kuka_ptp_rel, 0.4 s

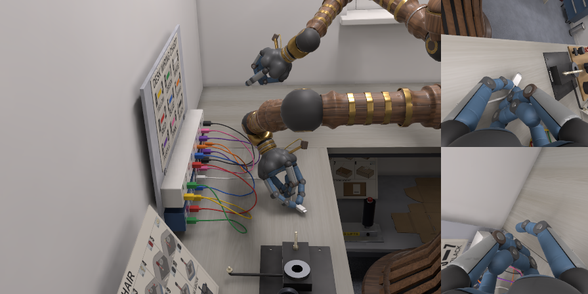R joints 60 108 -99 130 45 -76 -77, 732 -322 243, 73 -26 -63, -59 22 -78, 0, tips 0 27 137, 17 0 179, 0 -26 93, -17 0 178. L joints 14 94 -120 87 114 -103 21, 545 140 29, -51 53 -68, -47 49 73, 0, tips 0 -27 137, 11 -5 176, 0 26 94, -12 -6 175. Torso joints 188. Base. Camera 508 1443 962, 17 -85 -49, -98 -17 -6

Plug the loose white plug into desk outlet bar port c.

R: PTP_REL {A1 -0.11, A2 -0.17, A3 -0.24, A4 0.00, A5 -0.28, A6 -0.06, A7 0.13}
L: PTP_REL {A1 -2.41, A2 3.91, A3 0.56, A4 1.26, A5 -3.17, A6 -2.95, A7 -8.31}
L: SET_index({index_x -1.1, index_y -4.2, index_z -1.1})
SET_torso({t1 2.2})
